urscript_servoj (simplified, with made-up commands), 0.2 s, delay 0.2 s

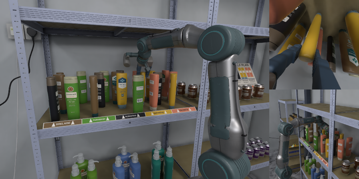R joints -17 3 89 -22 49 34, 620 104 1212, 68 -9 -73, 14 99 1, 38. Torso joints 44. Base. Camera -294 428 1333, 93 -30 -22, -30 -95 1
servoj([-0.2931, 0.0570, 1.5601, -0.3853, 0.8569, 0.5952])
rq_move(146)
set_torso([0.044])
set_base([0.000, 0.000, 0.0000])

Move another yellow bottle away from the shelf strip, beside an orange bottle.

servoj([-0.2952, 0.0636, 1.5512, -0.3796, 0.8680, 0.5921])
rq_move(104)
set_base([0.000, 0.000, -0.0001])
